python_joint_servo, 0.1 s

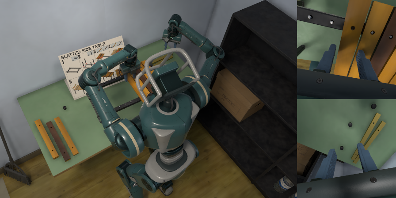R joints 83 71 -59 99 -89 114 -98, 422 -407 273, 1 0 -100, 82 58 0, 42. L joints 114 -1 -105 83 -63 79 70, 407 -84 229, -1 0 -100, -15 -99 1, 42. Torso joints 368. Base. Camera -384 540 1416, 41 -42 -81, -64 -77 7
right.servo_j([1.441, 1.233, -1.026, 1.724, -1.557, 1.990, -1.704])
right.gripper.move(0.042)
left.servo_j([1.994, -0.018, -1.826, 1.456, -1.099, 1.380, 1.223])
left.gripper.move(0.042)
torso.move(0.368)
base.move(0.000, 0.000, 0.000)

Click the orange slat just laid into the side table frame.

right.servo_j([1.441, 1.233, -1.026, 1.725, -1.556, 1.991, -1.703])
left.servo_j([2.002, -0.006, -1.821, 1.476, -1.095, 1.381, 1.232])
